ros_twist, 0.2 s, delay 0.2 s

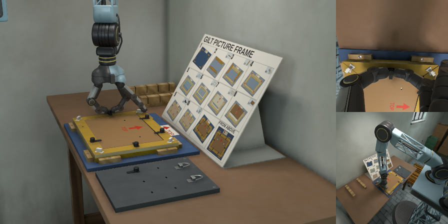R 519 146 36, 1 0 -100, 100 -9 1, 9, tips 0 -19 157, 30 123 159, 0 13 160, -30 118 163. Base. Camera 26 -1308 538, 42 85 -31, 90 -45 0

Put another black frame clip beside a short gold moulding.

twist: {linear: {x: 0.003, y: 0.002, z: 0.003}, angular: {x: 0.00, y: 0.00, z: 0.00}}
gripper: {position: 0.000}
thumb: {thumb_x: 0.000, thumb_y: 0.000, thumb_z: 0.000}
index: {index_x: 0.000, index_y: 0.000, index_z: 0.000}
middle: {middle_x: 0.000, middle_y: 0.000, middle_z: 0.000}
ring: {ring_x: 0.000, ring_y: 0.000, ring_z: 0.000}
cmd_vel: {linear: {x: 0.000, y: 0.000}, angular: {z: 0.00}}
